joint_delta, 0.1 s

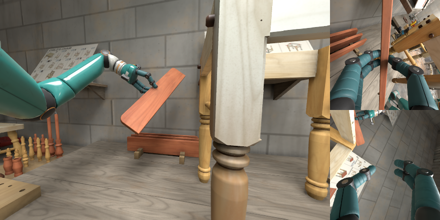R joints 84 40 -5 132 73 -57 -14, 402 26 1288, 28 95 10, -60 9 79, 40, tips 0 -29 145, 12 28 146, -12 28 147. L joints 29 68 42 87 104 -90 92, 501 487 1048, 62 -60 -51, -25 -77 59, 9, tips 0 12 145, 12 -15 146, -12 -15 147. Torso joints 406. Base. Head 46 5. Camera 163 66 999, 69 71 -9, 72 -70 0

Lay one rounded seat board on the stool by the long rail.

R526475453498436495536501t500499500i500500500m500500500 L495493556564525523585491t500472483i500523489m500526488 B500500500 E500500
